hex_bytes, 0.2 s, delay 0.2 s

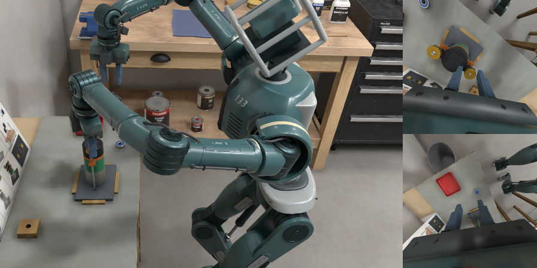R -230 742 1205, 1 100 0, 99 -1 -16, 36. L -247 801 933, -1 100 0, 43 0 -90, 34. Base. Camera 988, 4 61 79, 100 -7 0

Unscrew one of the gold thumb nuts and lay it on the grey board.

800800800800800800AD47FC8027FE807800CA7D02800800800
